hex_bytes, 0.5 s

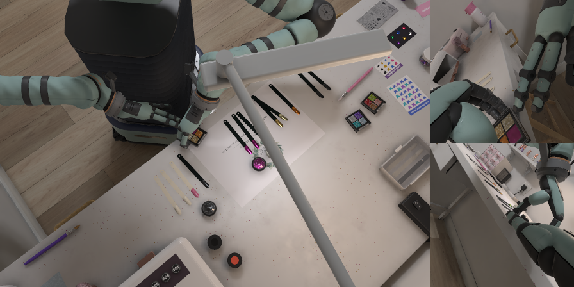R -163 924 389, 33 94 -10, 90 -34 -26, 24, tips 47 87 63, 22 118 84, 3 129 85. L -65 886 346, -1 100 -1, 54 2 84, 44, tips 12 -9 104, 17 -66 105, 3 -67 105. Camera 1648, 0 94 34, 100 0 0

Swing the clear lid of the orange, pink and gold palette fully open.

7F67F78B0800800800B2B800800800800800800800800800800800800800800800A17800800800800800800800800800
